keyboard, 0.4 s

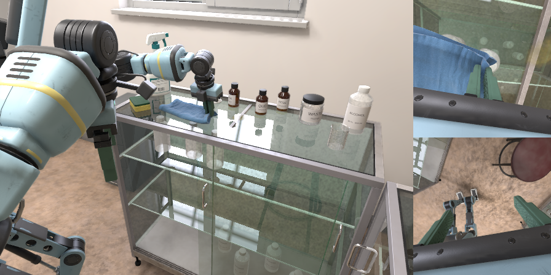R -184 305 456, 0 100 1, 28 1 -96, 110. L 12 474 1011, 13 98 16, 85 -3 -52, 8. Camera 1453, 0 50 86, 100 0 0

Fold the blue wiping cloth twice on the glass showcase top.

L> a3 w2 x2
